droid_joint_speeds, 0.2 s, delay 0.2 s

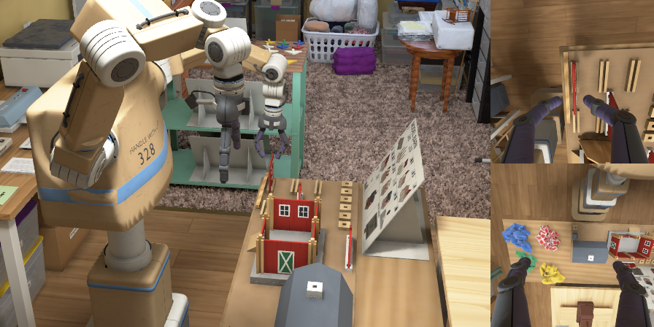R joints 158 18 -127 93 -85 62 56, 335 -232 536, 0 0 -100, 0 100 0, 126, tips 0 -74 146, 0 74 147. L joints 99 70 -127 76 -65 11 -83, 314 577 141, -5 -1 -100, 100 1 -5, 33, tips 0 26 146, 0 -24 147. Torso joints 619. Base. Camera 574 -1473 1181, -15 87 -46, 99 16 -1

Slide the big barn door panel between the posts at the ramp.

[0.00, 0.00, 0.00, 0.00, 0.00, 0.00, 0.00, 0.00, 0.000, 0.000, 0.000, 0.000, 0.000, 0.000, 0.00, 0.00, 0.00, -0.01, 0.00, 0.00, -0.01, 0.74, 0.000, 0.000, 0.000, 0.000, 0.000, 0.000, 0.000, 0.000, 0.000, 0.00]
